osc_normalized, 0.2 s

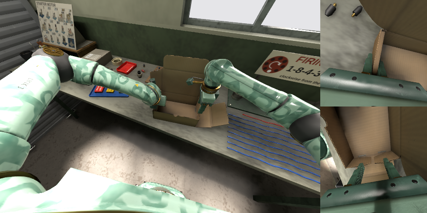R 532 -112 82, 2 0 -100, 100 1 2, 55. L 550 116 30, 52 -3 -85, -1 -100 3, 9. Base. Camera 154 16 510, 61 13 -78, 22 -98 0

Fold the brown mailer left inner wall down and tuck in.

[0.000, 0.000, 0.000, 0.000, 0.000, 0.000, 0.00, 0.005, 0.002, -0.037, 0.036, -0.003, 0.002, 0.86, 0.000, 0.000, 0.000]
